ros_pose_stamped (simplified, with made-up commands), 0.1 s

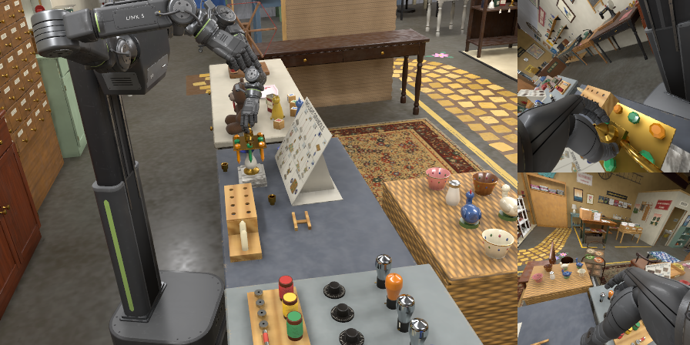R 502 -359 624, 21 44 -87, 90 -44 0, 53, tips 12 -5 104, 12 84 105, 5 37 62, -8 34 55, -18 33 50. L 370 211 222, 0 2 -100, 14 99 2, 32, tips 12 -17 104, 20 -62 105, 5 -62 105, -8 -34 55, -18 -33 50. Base. Camera 762 -1557 961, -18 87 -46, 98 17 -7
right_pose: {position: {x: 0.5016, y: -0.3592, z: 0.6236}, orientation: {x: -0.820, y: -0.514, z: -0.213, w: 0.133}}
right_gripper: {position: 0.0525}
right_thumb: {thumb_x: 0.0123, thumb_y: -0.0048, thumb_z: 0.1042}
right_index: {index_x: 0.0123, index_y: 0.0838, index_z: 0.1051}
right_middle: {middle_x: 0.0052, middle_y: 0.0368, middle_z: 0.0620}
right_ring: {ring_x: -0.0082, ring_y: 0.0340, ring_z: 0.0553}
right_little: {little_x: -0.0177, little_y: 0.0326, little_z: 0.0499}
left_pose: {position: {x: 0.3699, y: 0.2107, z: 0.2217}, orientation: {x: -0.070, y: -0.998, z: -0.010, w: 0.003}}
left_gripper: {position: 0.0321}
left_thumb: {thumb_x: 0.0124, thumb_y: -0.0170, thumb_z: 0.1045}
left_index: {index_x: 0.0203, index_y: -0.0619, index_z: 0.1049}
left_middle: {middle_x: 0.0047, middle_y: -0.0616, middle_z: 0.1051}
left_ring: {ring_x: -0.0082, ring_y: -0.0339, ring_z: 0.0553}
left_little: {little_x: -0.0180, little_y: -0.0326, little_z: 0.0499}
base: {forward: 0.0000, left: 0.0000, turn_left: 0.000}

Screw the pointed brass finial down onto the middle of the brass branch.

right_pose: {position: {x: 0.5019, y: -0.3595, z: 0.6235}, orientation: {x: -0.821, y: -0.514, z: -0.213, w: 0.133}}
right_gripper: {position: 0.0527}
right_thumb: {thumb_x: 0.0121, thumb_y: -0.0053, thumb_z: 0.1042}
right_index: {index_x: 0.0117, index_y: 0.0830, index_z: 0.1050}
right_middle: {middle_x: 0.0052, middle_y: 0.0369, middle_z: 0.0612}
right_little: {little_x: -0.0180, little_y: 0.0331, little_z: 0.0494}
left_pose: {position: {x: 0.3696, y: 0.2108, z: 0.2232}, orientation: {x: 0.139, y: -0.990, z: -0.001, w: 0.001}}
left_gripper: {position: 0.0323}
left_thumb: {thumb_x: 0.0125, thumb_y: -0.0169, thumb_z: 0.1045}
left_middle: {middle_x: 0.0047, middle_y: -0.0617, middle_z: 0.1050}
left_ring: {ring_x: -0.0082, ring_y: -0.0339, ring_z: 0.0546}
left_little: {little_x: -0.0178, little_y: -0.0325, little_z: 0.0497}
